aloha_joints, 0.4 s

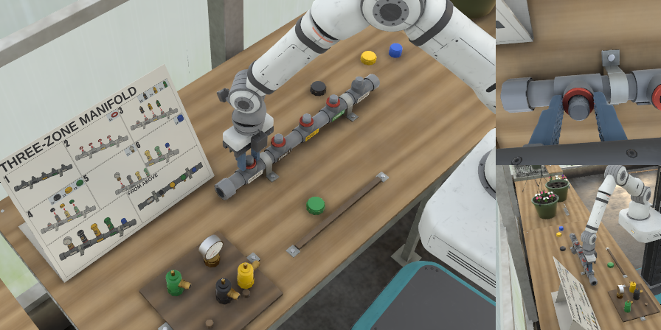R joints -28 49 97 0 35 34, 560 269 78, 0 0 -100, -9 -100 0, 32. Torso joints 590. Base. Camera -48 947 1228, 41 -46 -79, -75 -67 0
[-0.493, 0.848, 1.685, -0.002, 0.609, 0.589, 0.29, 0.590, 0.000, 0.000, 0.000]

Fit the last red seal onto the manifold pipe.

[-0.494, 0.852, 1.680, -0.006, 0.620, 0.592, 0.46, 0.590, 0.000, 0.000, 0.000]
